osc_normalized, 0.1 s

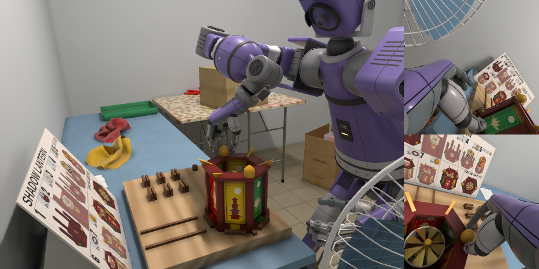R 442 -22 194, 0 0 -100, 85 -53 0, 16, tips 10 25 125, 21 67 125, 7 45 70, -10 42 61. L 340 229 113, 56 -82 -7, -81 -57 11, 70, tips 15 -4 124, 21 -89 126, 4 -89 125, -12 -90 122. Base. Camera 751 644 486, -33 -89 -32, -93 37 -5

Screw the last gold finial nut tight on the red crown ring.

[0.000, 0.000, 0.000, 0.000, 0.000, 0.000, 0.90, 0.003, 0.014, 0.000, 0.008, -0.014, 0.001, 0.000, 0.000, 0.000, 0.000, 0.000, 0.000, 0.000, 0.000, 0.000, 0.000, 0.000, 0.000, -0.45, 0.000, 0.000, 0.000, 0.000, 0.000, 0.000, 0.000, 0.000, 0.000, 0.000, 0.000, 0.000, 0.000, 0.000, 0.000]
